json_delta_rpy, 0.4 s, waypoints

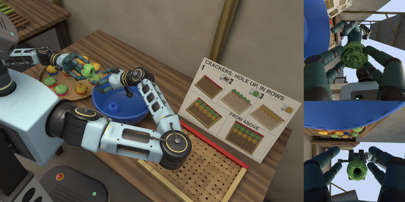R 372 -107 200, 5 87 -49, -100 6 0, 54, tips 19 -35 131, 19 35 131, -19 36 131, -19 -35 131. L 370 -31 231, -6 -99 8, 1 8 100, 38, tips 18 27 131, 19 -27 131, -19 -27 131, -19 27 131. Base. Camera -223 -549 908, 62 22 -75, 40 -91 6

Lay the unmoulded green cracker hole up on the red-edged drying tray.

{"right": {"position": {"x": -6.7, "y": 20.0, "z": 36.3}, "rotation": {"roll": 22.1, "pitch": -1.4, "yaw": -0.3}, "thumb": {"thumb_x": 0.0, "thumb_y": -0.4, "thumb_z": 0.0}, "index": {"index_x": 0.0, "index_y": -0.3, "index_z": 0.0}, "middle": {"middle_x": 0.0, "middle_y": -0.4, "middle_z": 0.0}, "ring": {"ring_x": 0.0, "ring_y": 0.1, "ring_z": 0.1}}, "left": {"position": {"x": -0.2, "y": 0.0, "z": 0.1}, "grip": 0.21, "thumb": {"thumb_x": 0.2, "thumb_y": -7.5, "thumb_z": -1.7}, "index": {"index_x": 1.0, "index_y": 11.8, "index_z": -2.9}, "middle": {"middle_x": 1.0, "middle_y": 12.8, "middle_z": -3.7}, "ring": {"ring_x": 1.0, "ring_y": -12.1, "ring_z": -3.0}}, "base": {"forward": -0.2, "left": 0.1, "turn_left": 0.0}}
